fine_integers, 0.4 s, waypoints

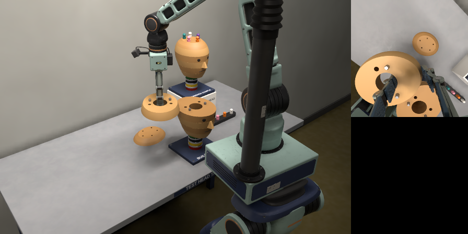R 406 168 250, 0 0 -100, 90 -43 0, 64. Base. Camera -661 691 851, 76 -42 -50, -49 -87 -1
40568,16750,25035,26545,16799,81,6420,0,0,0

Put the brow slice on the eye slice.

39511,8384,25441,21436,23005,62,5225,-2,6,1
